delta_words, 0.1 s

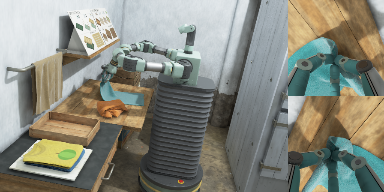R -205 638 2149, -40 91 6, 91 41 -4, 8, tips 0 -20 143, 2 -2 146, -13 0 145. L -231 639 1955, -40 91 6, -90 -41 18, 4, tips 0 5 146, 9 -7 146, -10 -8 142. Base. Camera 1593, 4 35 94, 99 -11 0

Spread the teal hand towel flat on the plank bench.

R left 1 down 1 near 2 ccw 1 open 15t500518491i468485471m533488475 L down 1 near 1 ccw 1 open 17t500475483i470519474m520514484 B500500500
